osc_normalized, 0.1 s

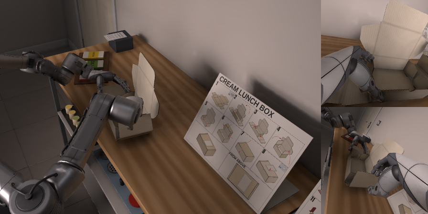R 629 -198 153, 10 26 -96, 41 87 28, 39, tips 14 23 134, 25 78 135, 7 79 135, -11 79 131. L 628 85 72, 19 -75 -64, -98 -20 -6, 104, tips 8 13 132, 24 -115 134, 7 -115 134, -11 -115 130. Base. Camera 418 -1110 920, 26 75 -60, 94 -33 0

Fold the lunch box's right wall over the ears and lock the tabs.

[0.032, -0.055, -0.025, 0.050, -0.017, 0.091, 0.22, 0.001, -0.014, 0.000, 0.000, 0.015, 0.000, 0.000, 0.006, 0.000, 0.000, 0.006, 0.000, 0.000, 0.000, 0.000, 0.000, 0.000, 0.000, -0.81, 0.000, -0.013, 0.004, 0.000, 0.000, 0.000, -0.002, 0.010, -0.003, 0.000, 0.000, 0.000, 0.000, 0.000, 0.000]
